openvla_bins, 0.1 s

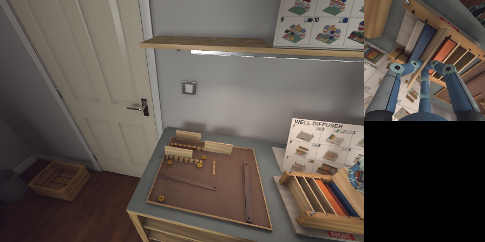R 661 242 546, 6 80 60, -99 -3 14, 3, tips 0 -13 147, 6 5 145, -6 5 145. Base. Camera 1573, 0 -80 -60

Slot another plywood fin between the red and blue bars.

128 130 129 128 128 128 0 128 128 128 128 128 128 128 128 128 128 128 128
